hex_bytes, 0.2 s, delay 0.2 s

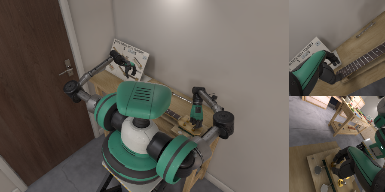R 333 964 835, -3 100 1, -9 1 -100, 17, tips 14 31 124, 24 63 125, 6 63 125, -10 40 66, -22 39 60. L -101 810 1165, -1 100 -1, -68 -1 -73, 33, tips 15 -23 124, 23 -71 125, 6 -71 125, -10 -40 66, -21 -39 60. Base. Camera 1890, 0 65 76, 100 0 0

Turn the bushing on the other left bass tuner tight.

8027FF8048018027F7D10800800800800800800800800800800800800800800800800800800800800800A73800800800800800800800800800800800800800800800800800800
